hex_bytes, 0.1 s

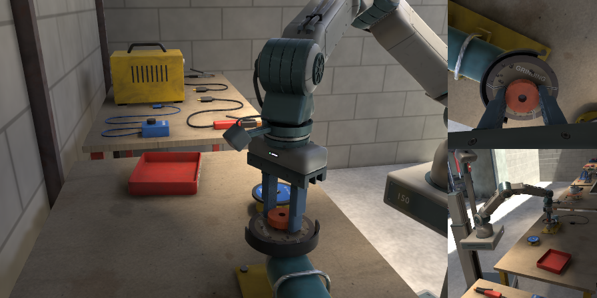R 86 305 505, 0 100 0, -63 0 77, 40. Camera 424, 0 36 93, 100 1 0

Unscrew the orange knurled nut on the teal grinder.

8057FD7FD7FF8017F8B91
